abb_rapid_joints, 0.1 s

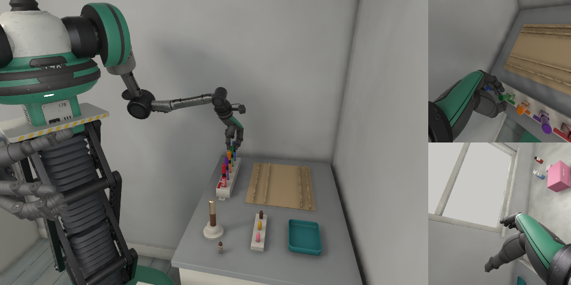R joints 0 0 4 121 36 -40 80, 535 -148 435, 59 79 17, 79 -53 -31, 96, tips 15 -12 123, 21 106 124, 4 106 125, -13 107 122, -28 104 102. L joints -16 17 37 106 6 -90 58, 257 537 120, -1 -27 -96, -3 -96 27, 21, tips 15 -29 124, 24 -65 125, 6 -65 125, -10 -40 66, -21 -39 59. Torso joints 445. Base. Camera 931 -231 610, -65 64 -42, 71 70 -4
T_ROB_R: MoveAbsJ [0.1,-0.3,3.8,121.2,35.9,-39.9,80.0], vmax, fine, tool0;
T_ROB_R: g_MoveTo 96.0;
T_ROB_R: Set_thumb [15.0,-12.0,123.1];
T_ROB_R: Set_index [21.1,105.6,124.2];
T_ROB_R: Set_middle [4.0,106.2,125.3];
T_ROB_R: Set_ring [-12.5,106.7,121.6];
T_ROB_R: Set_little [-28.1,104.4,102.2];
T_ROB_L: MoveAbsJ [-15.9,17.3,36.5,105.7,5.7,-90.4,57.8], vmax, fine, tool0;
T_ROB_L: g_MoveTo 21.3;
T_ROB_L: Set_thumb [15.0,-28.8,124.0];
T_ROB_L: Set_index [23.6,-65.2,125.2];
T_ROB_L: Set_middle [6.3,-65.1,125.0];
T_ROB_L: Set_ring [-9.9,-40.0,66.2];
T_ROB_L: Set_little [-21.5,-39.2,59.3];
Set_torso [445.2];
Set_base [0.0,0.0,0.0];

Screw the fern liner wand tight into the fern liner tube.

T_ROB_L: MoveAbsJ [-16.1,17.5,36.5,105.8,6.1,-90.1,57.0], vmax, fine, tool0;
T_ROB_L: g_MoveTo 20.5;
T_ROB_L: Set_thumb [15.0,-30.7,124.0];
T_ROB_L: Set_index [23.6,-63.3,125.1];
T_ROB_L: Set_middle [6.3,-63.2,124.9];
T_ROB_L: Set_ring [-9.9,-40.6,66.2];
T_ROB_L: Set_little [-21.0,-38.5,59.4];
Set_base [0.1,0.0,0.0];
